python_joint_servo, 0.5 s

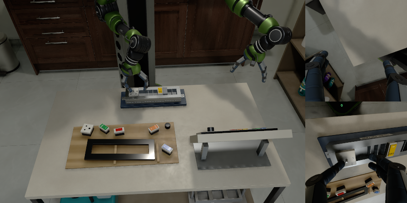R joints 2 -17 111 -30 -100 -60, 374 -274 886, 25 7 -97, 51 84 19, 55, tips 0 -35 144, 12 37 147, -12 37 147. L joints -1 48 33 22 -114 35, 656 172 958, 0 0 -100, -86 -51 0, 126, tips 0 75 145, 12 -74 147, -12 -74 147. Torso joints 757. Base. Camera 1206 -717 1762, -59 37 -72, 55 83 -2
right.servo_j([0.038, -0.293, 1.936, -0.520, -1.747, -1.053])
right.gripper.move(0.055)
right.move_thumb(0.000, -0.035, 0.144)
right.move_index(0.012, 0.037, 0.147)
right.move_middle(-0.012, 0.037, 0.147)
left.servo_j([-0.022, 0.836, 0.571, 0.380, -1.995, 0.607])
left.gripper.move(0.126)
left.move_thumb(0.000, 0.075, 0.145)
left.move_index(0.012, -0.074, 0.147)
left.move_middle(-0.012, -0.074, 0.147)
torso.move(0.757)
base.move(0.000, 0.000, 0.000)

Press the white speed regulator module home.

right.servo_j([0.050, -0.295, 1.897, -0.508, -1.704, -1.042])
right.gripper.move(0.061)
right.move_thumb(0.000, -0.042, 0.147)
left.servo_j([-0.023, 0.849, 0.546, 0.378, -1.986, 0.604])
torso.move(0.756)
